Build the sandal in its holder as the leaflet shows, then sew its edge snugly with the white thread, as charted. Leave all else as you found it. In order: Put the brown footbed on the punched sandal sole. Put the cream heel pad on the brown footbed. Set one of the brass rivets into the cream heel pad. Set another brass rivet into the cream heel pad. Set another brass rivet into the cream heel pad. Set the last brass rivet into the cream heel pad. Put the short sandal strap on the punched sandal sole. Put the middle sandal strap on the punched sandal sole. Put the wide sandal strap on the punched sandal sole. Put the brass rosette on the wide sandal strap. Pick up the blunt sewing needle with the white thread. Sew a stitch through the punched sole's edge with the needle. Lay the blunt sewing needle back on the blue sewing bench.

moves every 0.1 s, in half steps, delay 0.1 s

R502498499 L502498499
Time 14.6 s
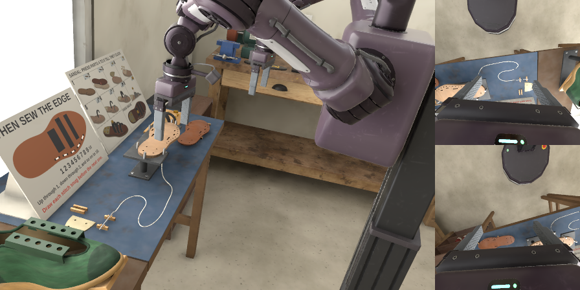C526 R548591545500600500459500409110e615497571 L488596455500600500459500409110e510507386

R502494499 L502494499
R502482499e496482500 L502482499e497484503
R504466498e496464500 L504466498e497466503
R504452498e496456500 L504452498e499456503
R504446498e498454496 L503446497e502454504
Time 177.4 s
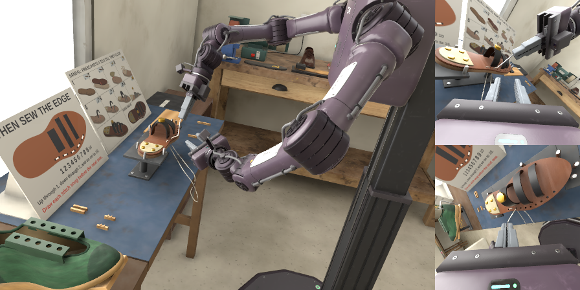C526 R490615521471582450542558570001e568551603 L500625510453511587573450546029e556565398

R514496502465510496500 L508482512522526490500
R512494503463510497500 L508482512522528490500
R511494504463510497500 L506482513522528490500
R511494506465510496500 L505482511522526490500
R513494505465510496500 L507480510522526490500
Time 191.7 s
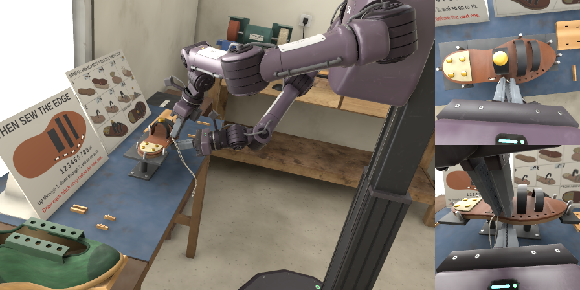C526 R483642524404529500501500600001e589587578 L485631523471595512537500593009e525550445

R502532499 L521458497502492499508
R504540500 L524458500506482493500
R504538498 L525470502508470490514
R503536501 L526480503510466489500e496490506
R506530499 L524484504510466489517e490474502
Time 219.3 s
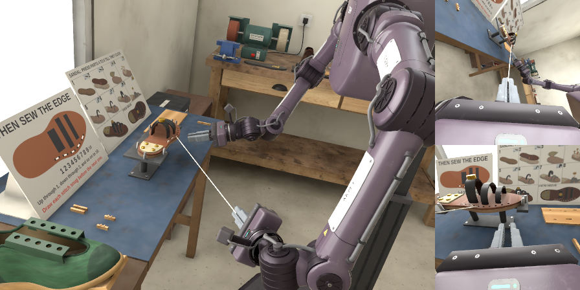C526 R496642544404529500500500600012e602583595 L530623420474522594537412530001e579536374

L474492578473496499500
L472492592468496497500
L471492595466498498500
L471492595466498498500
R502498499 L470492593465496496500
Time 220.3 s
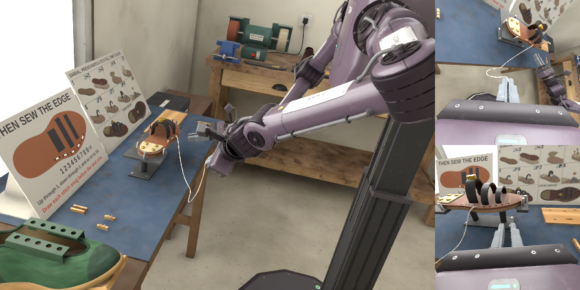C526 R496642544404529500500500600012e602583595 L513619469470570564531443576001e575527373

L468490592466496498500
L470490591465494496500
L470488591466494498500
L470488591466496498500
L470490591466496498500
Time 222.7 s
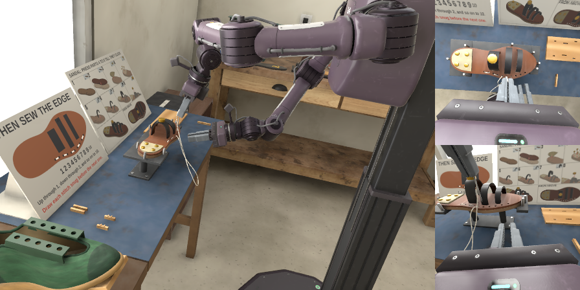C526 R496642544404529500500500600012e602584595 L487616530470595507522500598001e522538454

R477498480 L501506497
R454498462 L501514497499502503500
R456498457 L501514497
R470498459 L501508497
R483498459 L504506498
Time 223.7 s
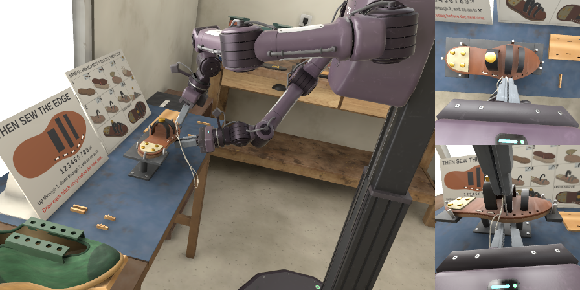C526 R486642530404529500500500600012e594588583 L487622530469595507523501597001e523540455

hold
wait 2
R502498499
hold
L501512497
L503528497
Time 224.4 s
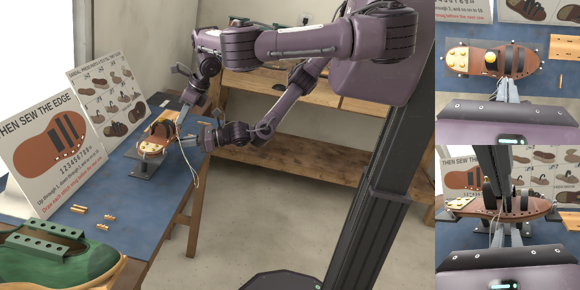C526 R486642530404529500500500600012e594587583 L487622530469595507523501597001e523540455

L504538498502500499500
L502536499
L502526499
L502508499501500502500
L504500498
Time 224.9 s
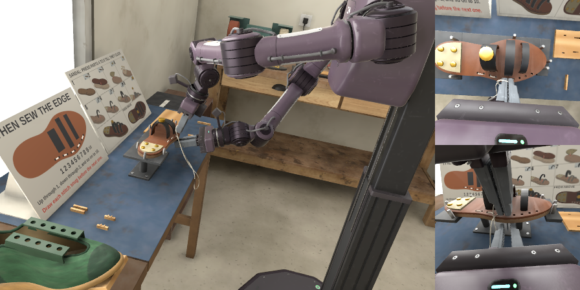C526 R485642530404529500500500600012e594587583 L487631530469595507523500597001e524544455

R502498499500502500488
hold
R502498499500500500500
hold
L502498499500500500510
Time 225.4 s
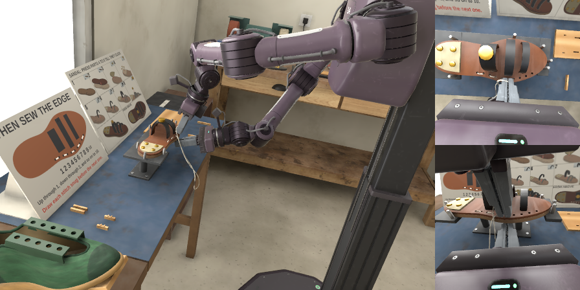C526 R486642530404529500500500600002e594588583 L488631530469595507522500597001e524544455

L502498499500500500508
hold
hold
hold
R502510499 L510482498502498499500
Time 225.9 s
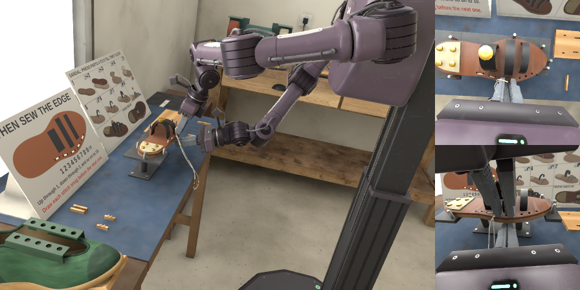C526 R486642530404529500500500600001e594588583 L487631530469595507522500597011e524544455

R502528499 L518460496502494499509
R503538497 L524456495505484496500
R504540498 L527466501509474491516
R502536499 L528476503510468489500
R503534501 L526482503512466488516e498490505
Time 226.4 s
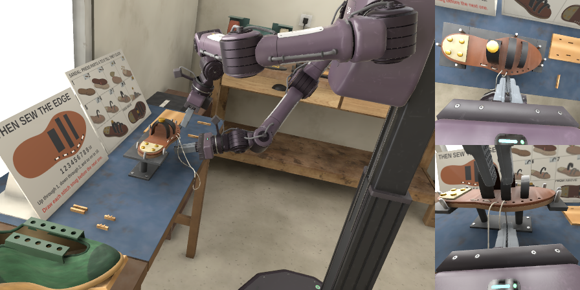C526 R486649530404529500500500600001e594589578 L492623530471595508511495599010e523543453

R522518499 L524490504512464488500e494474505
R547496496 L520496504512464488500e495480504
R548486495487500500500 L519500507512466488500e497490503
R530488497471502500500 L516502506510466489500e499494503
R516488497463502502500 L513508505510466489500e501504502
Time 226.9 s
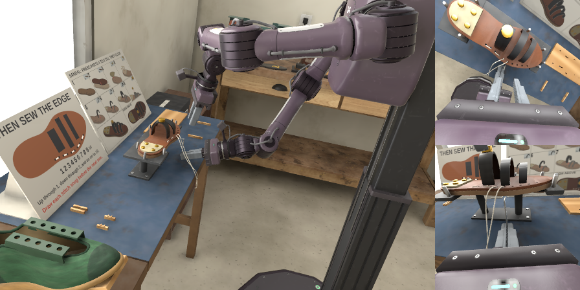C526 R493652530404529499500504600001e598590579 L497621532479597511476484596026e522539453

R511488495461502502500 L512510508512466488500
R513488494463502502500 L514512507512466488500
R513486494463500502500 L513510505512466488500
R514486496461500502500 L513510505512466488500
R514486498461502502500 L514512507513466490500
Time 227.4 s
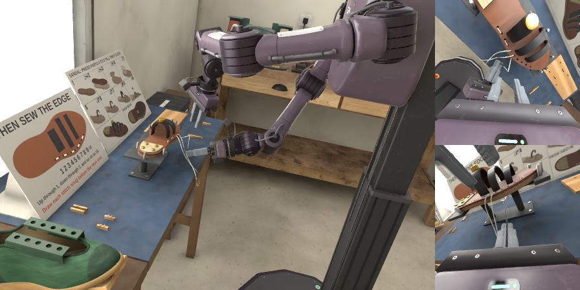C526 R496650529404526490501539592001e604590583 L501624534486598515445480581026e523543452

R514486498463502502500 L513512509513466490500
R514486496461502502500 L512510508512466488500
R513486494461502502500 L512510508510466489500
R514486496463502502500 L512512508512466488500
R513484499463500502500 L512510508513466490500
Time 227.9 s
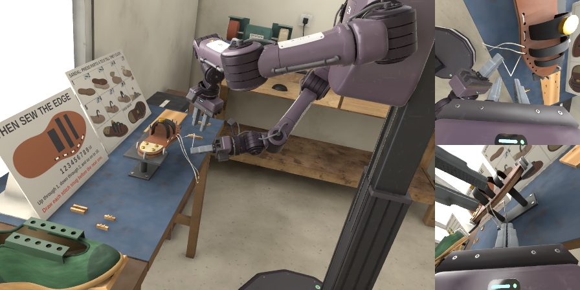C526 R500646528403520484502570572001e609590585 L504627536491597522419480556026e525549449

R514486498461500502500 L514510507513466490500
R514486496461502502500e508500498 L513510509512466488500
R514486496461502501500 L510510508510464489500
R510484498461502502500 L511512506510466489500
R513486499463502502500 L512512508513466490500
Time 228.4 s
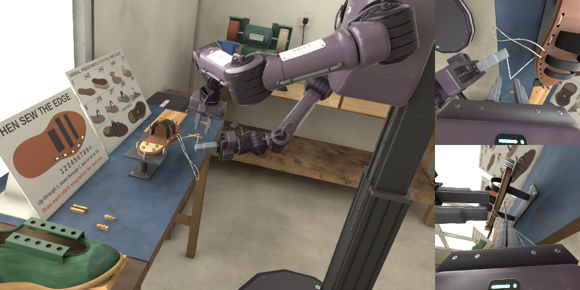C526 R503642527403511479502591541001e613590585 L507631539492595530404485523026e528556446

R514486498463502502500 L509506505510476493500
R514484498463502502500
R512490497474500501500 L500508500
R504494498489500501500 L499520503500500500500
L499528503
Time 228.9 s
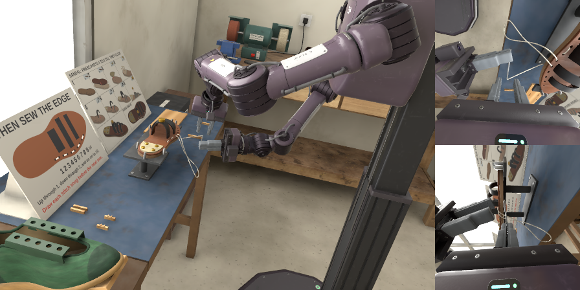C526 R506639527403503478501600510001e618591584 L508633540492593535401489506026e530560443

L498526501
L500518500
hold
L504500498
L504498498500500500474
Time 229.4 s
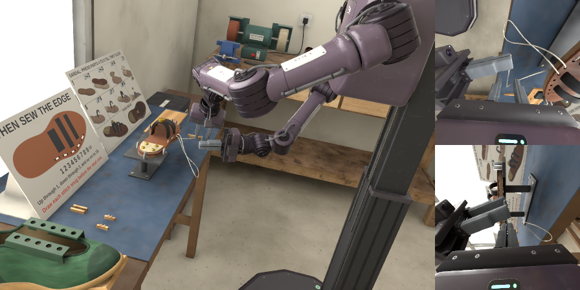C526 R506639527403503478501600509001e618591583 L507639541492593535401490506026e532562445

hold
hold
hold
hold
hold
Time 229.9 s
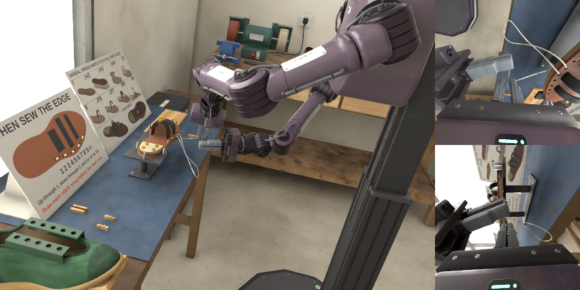C526 R506639527403503478501600509001e618591583 L508639541492593535401490506004e532562445

hold
hold
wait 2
R502498499500500500511
hold
hold
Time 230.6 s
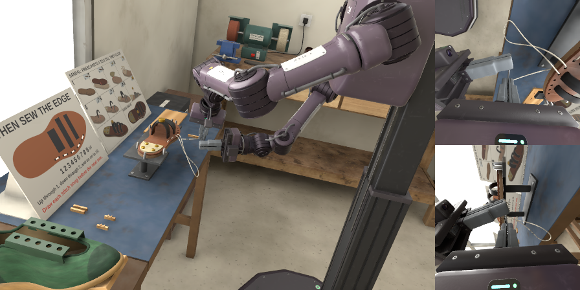C526 R506639527403503478501600509002e618591584 L507639541492593535401490506001e532562445

hold
hold
R521498503 L501496497
R552498511 L501492497
R560492516504498498500 L503488483
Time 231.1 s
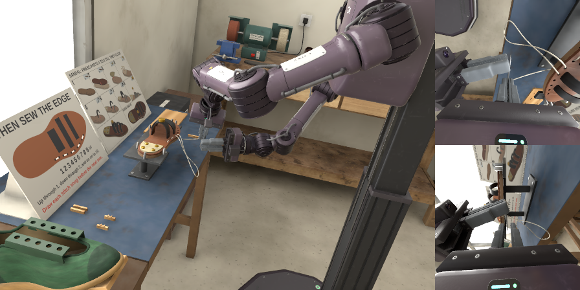C526 R509639528403503478501600509012e619591584 L507639541492593535401490506001e532562445

R548484518510494493500 L507486464
R530480517519490489500 L508488437500504504500
R519478518525486486500 L507490415501508511500
R512474516527484483500 L510496403500514520500
R509474515527484483500 L512504402501518526500
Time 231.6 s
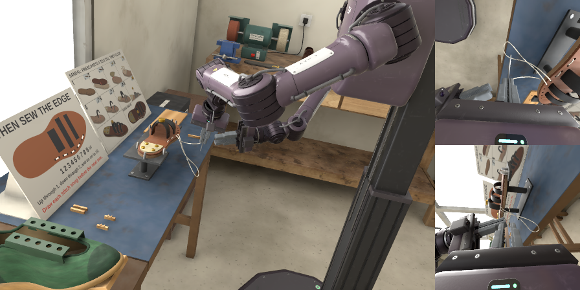C526 R519634533406517471509596525012e625583599 L509636525488593535402484510001e533561431

R504476514527484483500 L514508403500520529500
R500482513527484483500 L514506403500520529500
R492486512527486483500 L514506403500522529500
R489488510527486483500 L513506404500522529500
R485490507527484481500 L513506404501520530500
